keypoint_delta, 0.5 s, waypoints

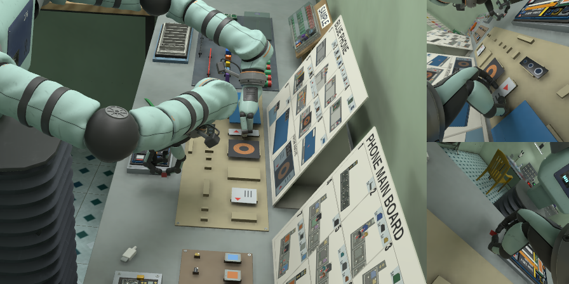R -60 823 1230, 0 100 -1, -100 0 2, 2, tips 15 29 90, 16 48 91, 6 38 52. L 117 847 1452, 0 100 1, 1 -1 100, 11, tips 14 -22 90, 15 -56 92, 5 -37 56. Base. Camera 853, 3 52 86, 100 -5 0

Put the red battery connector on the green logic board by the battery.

R468496610494500502504499502t501505498i500497499m500500500 L500501501500500487500500510t500498499i501505498m500500500 B500500500
